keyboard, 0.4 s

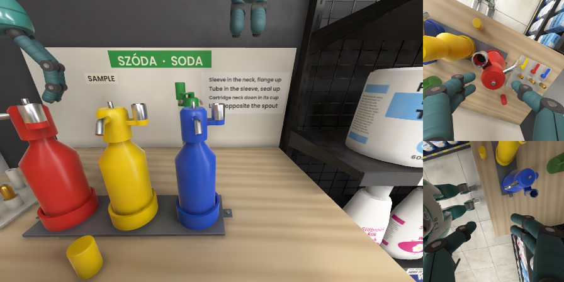R 33 -63 167, -1 100 -1, 17 1 98, 59, tips 0 -39 145, 12 38 147, -12 37 147. L -331 22 275, -1 100 0, -93 -1 -36, 62, tips 0 40 145, 12 -39 146, -12 -39 146. Base. Camera 303, 0 37 93, 100 0 0

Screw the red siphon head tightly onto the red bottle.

L> f34 e1 x24 thumb 0 -12 0 index 0 13 0 middle 0 13 0
